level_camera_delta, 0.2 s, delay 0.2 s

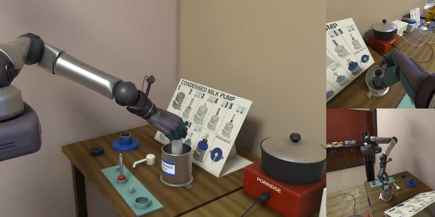R 45 466 1086, 28 82 50, 87 0 -49, 21, tips 15 21 124, 15 72 126, 6 43 69, -10 41 61, -22 40 55. Base. Camera 644, 0 33 95, 100 0 0

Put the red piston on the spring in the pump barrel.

R484472489500501500499t500500500i500499500m500500504r500500504l500500503 B500500500
